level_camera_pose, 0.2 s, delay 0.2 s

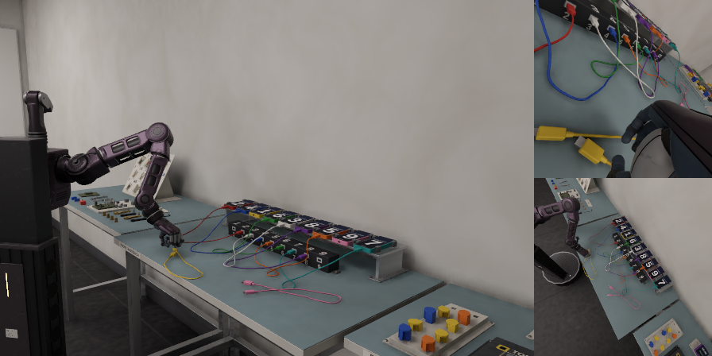R -346 533 1577, 0 100 0, 98 0 -19, 8, tips 14 24 91, 15 54 92, 5 36 62, -8 34 55, -18 33 50. Base. Camera 569, 0 17 99, 100 -1 0
R414633644500600500598500481008t500500500i500500500m500500500r500500500l500500500 B500500500

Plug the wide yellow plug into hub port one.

R413641644500600500598500480008l500500499
